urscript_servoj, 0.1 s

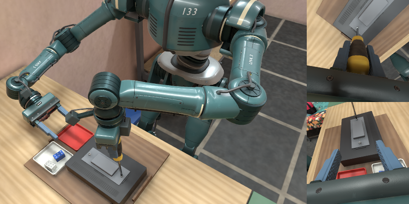R joints 47 39 -45 71 -58 74 -80, 530 -143 133, -1 93 -37, 100 0 -1, 66. L joints 89 21 -80 78 -93 99 -6, 528 83 210, 1 0 -100, -89 -46 -1, 29. Torso joints 396. Base. Camera 781 375 773, -58 -39 -72, -56 83 0
servoj([0.8184, 0.6843, -0.7780, 1.2456, -1.0175, 1.2976, -1.4011]) # right
rq_move(101) # right
servoj([1.5595, 0.3614, -1.4025, 1.3560, -1.6228, 1.7221, -0.1032]) # left
rq_move(188) # left
set_torso([0.396])
set_base([0.000, 0.000, 0.0000])

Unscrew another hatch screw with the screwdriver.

servoj([1.5548, 0.3609, -1.3976, 1.3508, -1.6306, 1.7279, 0.3698]) # left
rq_move(254) # left
set_base([0.000, 0.000, -0.0001])
